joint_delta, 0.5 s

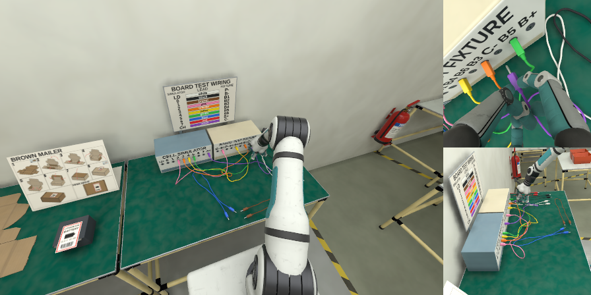R joints 29 56 79 39 23 117, 738 -306 937, 50 0 -86, -86 0 -50, 39, tips 0 28 100, 11 -2 143, 16 22 109, -16 22 108, -12 -2 144. Torso joints 780. Base. Camera 22 158 1732, 69 -24 -68, -32 -95 0

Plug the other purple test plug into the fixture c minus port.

R486540424456517565501t500501500i488501493m500500500r500500500l513501492 B500500500
